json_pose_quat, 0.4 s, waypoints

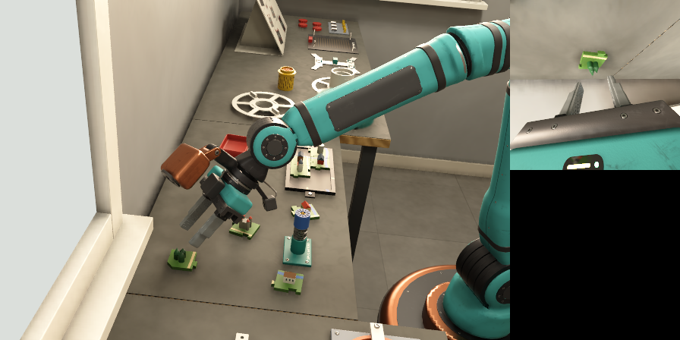R 691 414 67, 50 45 -74, -67 74 0, 46. Camera 379 1153 685, 22 -83 -51, -95 -30 7
{"arm": {"position": [0.691, 0.414, 0.067], "rotation": [0.334, -0.334, 0.872, 0.129], "gripper": 0.046}}

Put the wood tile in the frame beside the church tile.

{"arm": {"position": [0.707, 0.428, 0.025]}}
